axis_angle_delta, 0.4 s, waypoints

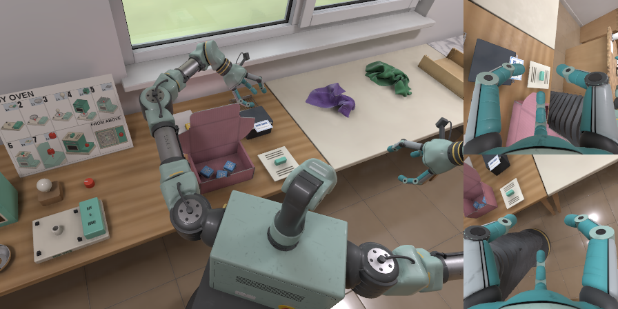R 403 -311 308, 40 41 -82, -15 -85 -50, 87, tips 0 -52 147, 44 26 147, -44 26 147. L 623 183 241, 10 -77 -62, -2 -63 78, 60, tips 0 37 146, 33 -19 146, -33 -19 147. Base. Camera -281 64 975, 62 13 -77, 28 -96 6

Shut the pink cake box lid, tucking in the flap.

right gripper: 8.7; thumb: 0.0 0.0 0.0; index: 0.1 0.0 0.0; middle: -0.1 0.0 0.0
left position: 0.0 0.0 0.0; gripper: 6.0; thumb: 0.0 -0.1 0.0; index: 0.0 0.0 0.0; middle: 0.0 0.0 0.0
base: -0.1 -0.8 4.7
